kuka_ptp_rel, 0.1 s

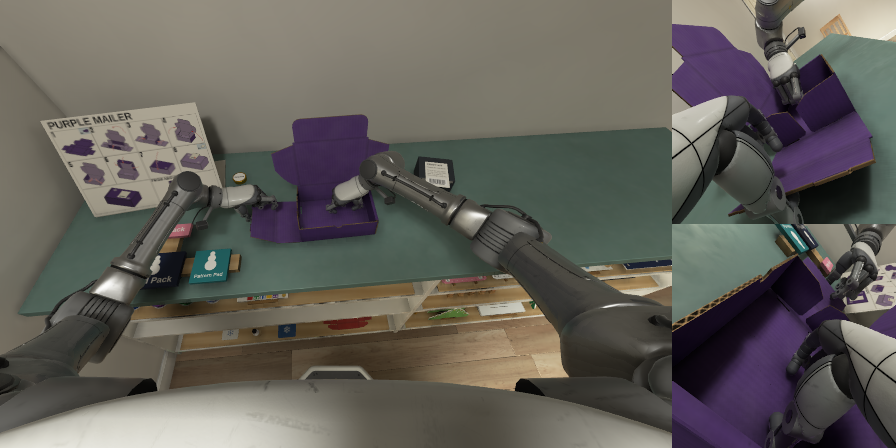R joints 47 24 -52 73 79 -58 -64, 660 -28 7, 17 4 -98, -18 98 1, 31, tips 14 18 122, 16 83 124, 7 47 80, -11 43 71. L joints 21 35 -16 87 90 -63 -63, 624 224 41, 14 -37 -92, -31 86 -40, 30, tips 14 -18 122, 17 -82 124, 7 -47 80, -11 -43 71. Torso joints 866. Base. Head 0 55. Camera 123 1 703, 57 0 -82, 0 -100 0

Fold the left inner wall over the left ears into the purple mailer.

R: GRIP(28.2)
R: SET_index({index_x 0.8, index_y -1.1, index_z -0.2})
L: PTP_REL {A1 -0.24, A2 0.13, A3 -0.30, A4 2.65, A5 -1.13, A6 0.43, A7 2.62}
L: GRIP(29.8)
